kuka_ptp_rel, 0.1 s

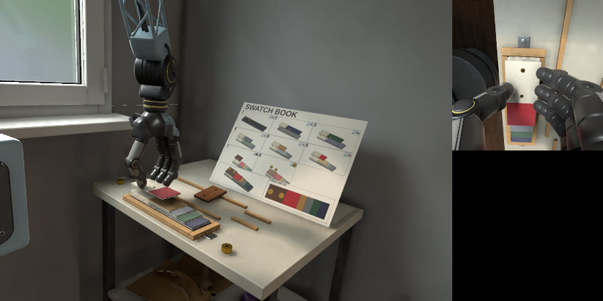R joints -24 45 -4 107 5 29 27, 653 231 873, -1 -1 -100, 99 -17 0, 32, tips 0 -34 176, 30 21 179, 0 22 178, -30 22 178. Torso joints 569. Camera 70 -338 1158, 83 50 -24, 53 -84 9

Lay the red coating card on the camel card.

PTP_REL {A1 0.05, A2 0.14, A3 0.02, A4 0.10, A5 0.01, A6 -0.24, A7 -0.04}
GRIP(17.4)
